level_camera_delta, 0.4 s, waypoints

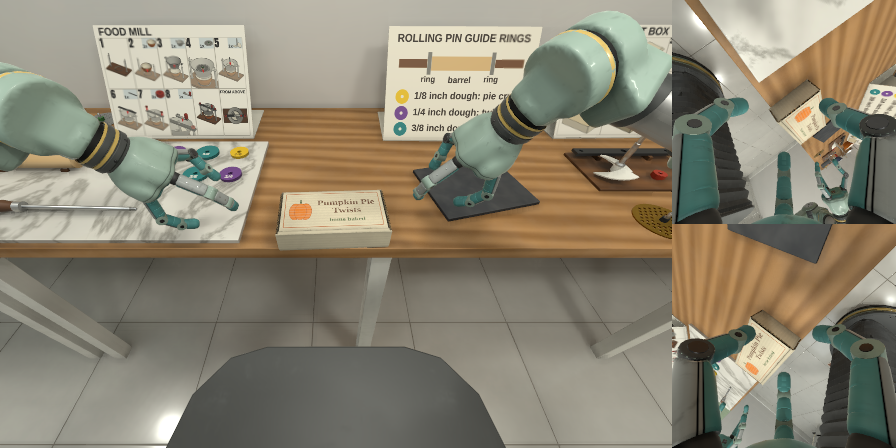R 181 317 389, -28 90 32, -1 33 -94, 74, tips 0 -45 147, 39 22 146, -39 23 146. L -217 331 367, 48 82 31, -13 -29 95, 89, tips 0 52 146, 46 -26 146, -46 -26 147. Base. Head 0 46. Camera 462, 0 73 68, 100 0 0

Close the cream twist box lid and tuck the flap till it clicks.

done
